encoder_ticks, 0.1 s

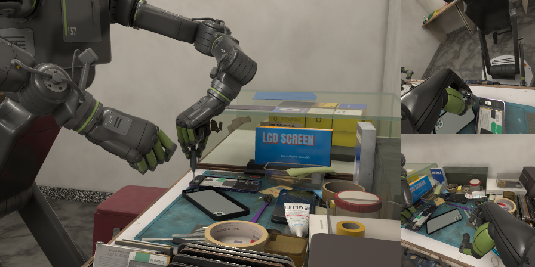R joints 107 86 -147 124 33 -6 90, 370 -243 136, 0 65 -76, 100 0 0, 16, tips 17 25 107, 17 69 108, 6 44 74, -10 40 66, -21 39 59. L joints 71 17 -94 81 -69 78 95, 369 2 88, -3 7 -100, 82 58 2, 2, tips 16 -34 124, 16 -56 126, 6 -45 62, -10 -44 56, -20 -38 54. Torso joints 449. Base. Camera 690 -953 349, -29 93 -21, 95 30 -1
3270,3025,377,3457,2419,1982,3076,16,17,25,107,17,69,108,6,44,74,-10,40,66,-21,39,59,2861,2238,984,2964,1259,2931,3127,2,16,-34,124,16,-56,126,6,-45,62,-10,-44,56,-20,-38,54,449,0,0,2048

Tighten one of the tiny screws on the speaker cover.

3269,3024,377,3457,2419,1982,3077,16,17,25,107,17,69,108,6,44,73,-10,40,66,-21,40,59,2859,2236,983,2962,1258,2930,3126,0,18,-52,118,20,-36,118,6,-45,62,-10,-44,55,-20,-38,55,449,0,0,2048
